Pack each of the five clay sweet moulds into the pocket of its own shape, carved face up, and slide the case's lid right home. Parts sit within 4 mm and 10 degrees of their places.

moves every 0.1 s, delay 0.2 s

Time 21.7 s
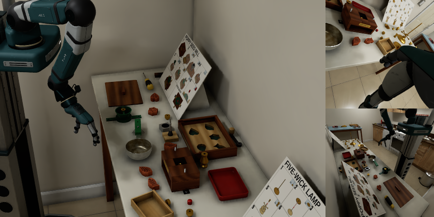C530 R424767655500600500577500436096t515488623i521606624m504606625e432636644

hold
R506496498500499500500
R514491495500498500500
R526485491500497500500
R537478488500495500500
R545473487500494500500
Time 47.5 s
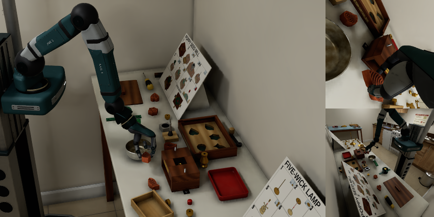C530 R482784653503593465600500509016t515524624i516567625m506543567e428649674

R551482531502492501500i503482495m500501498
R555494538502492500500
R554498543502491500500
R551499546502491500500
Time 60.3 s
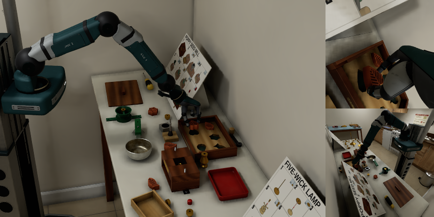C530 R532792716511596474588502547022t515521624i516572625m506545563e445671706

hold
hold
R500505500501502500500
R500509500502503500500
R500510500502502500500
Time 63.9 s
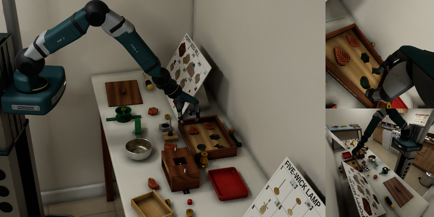C530 R525772692505598480597499523030t515515624i515577625m506543572e436655694

R469497437505519500500
R466500438505520500500
R462503440505520500500
R460507442504519499500
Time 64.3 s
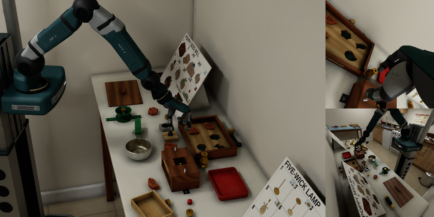C530 R514767667501599487600499496030t515516624i515577625m506543574e429648683

R458517446504519499500
R458525451504519499500
R461532457504517499500
R464533464503515499500
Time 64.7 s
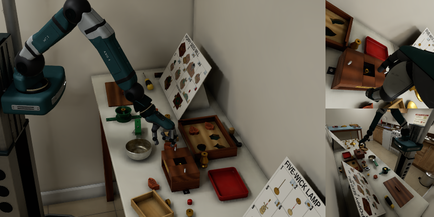C530 R498771644499600494595499468030t515516624i515577625m506543574e423646672

R472527474502511500500
R481519483501507500500
R490510490
R496503496500501500500
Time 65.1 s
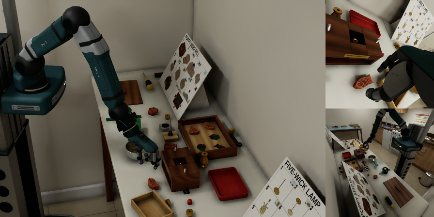C530 R483783629500600500585500448030t515516624i515577625m506543574e424652662

hold
hold
R500500499t500494500i500506500
Rt500487500i500513500
Ri500512500
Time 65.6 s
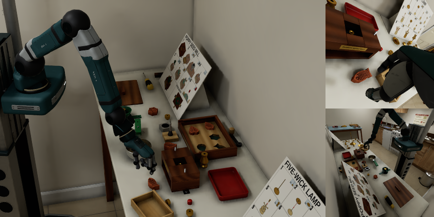C530 R481786627500600500584500445030t515516624i515577625m506543574e424653660

hold
hold
hold
hold
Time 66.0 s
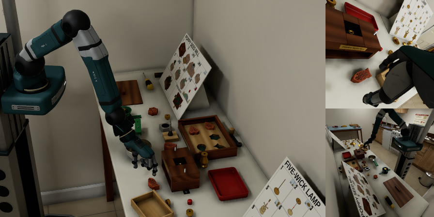C530 R481786627500600500584500445048t515504624i515590626m506543574e424653660

hold
R499501500501501499500
R498507501504507497500
R496514503507513493500
R494522504511520489500
R492527504513524487500
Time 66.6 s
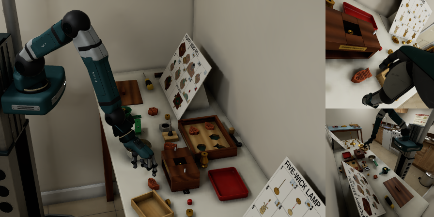C530 R481787627502600502581500442049t515503624i515590625m506543574e424654659

R493529503510518490500
R497528502505509495500
R504519500502503498500
R510509500
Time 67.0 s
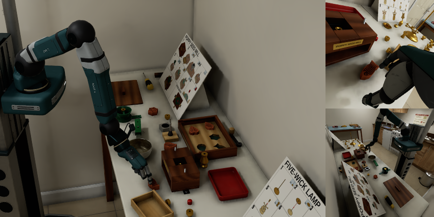C530 R479797630520597515561500421049t515503624i515590625m506543574e429662655

R514502500500498500500
R515500502
R516500504500497500500
R515500506499497500500
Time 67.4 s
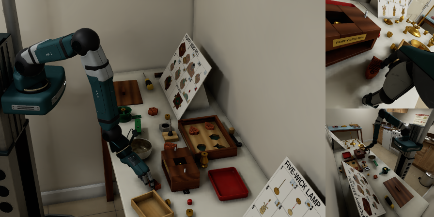C530 R482803630522596517560500420049t515503624i515590625m506543574e432668654

R513500509500497500500
R512499512500497500500
R510499513500496500500
R507498512500497500500
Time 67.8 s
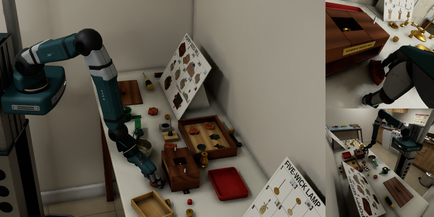C530 R488803632521596518563500422049t515503624i515591625m506543574e434669657

R503486508499497500500
R499473502497495502500
R493467494491487507500
R488469488486480512500
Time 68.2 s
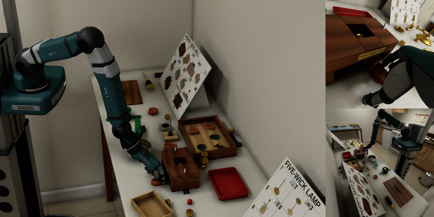C530 R491801637520596518567500426049t515503624i515591625m506543574e435667660

R489475488487480512500
R492483491491486509500
R496491495495492504500
hold
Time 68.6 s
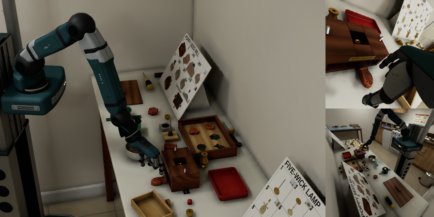C530 R487788632504600504583499444049t515503624i515591625m506543574e427656662

hold
hold
R502503500503506496500t500512500i500489500
R504507500507513492500
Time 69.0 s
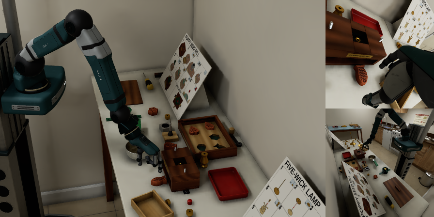C530 R486786631500600500586500449049t515503624i515591625m506543574e426654662

R506511501511521486500t500512500i500489500
R508513500514526481500t500499500i500499500
R508516500517528479500t500504500i501494500m500500499
R508517499518527478500t500502500i500495500m500500501
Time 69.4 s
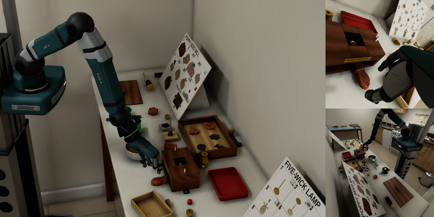C530 R488788631513599508576496435033t515514624i515580626m506543574e428657661

R506519498516523480500
R503521498512517485500t500500499i500499500m500500501
R501520498507509491500t501507499i501493499m500500499
R500516499t500503500i500499500m500500499
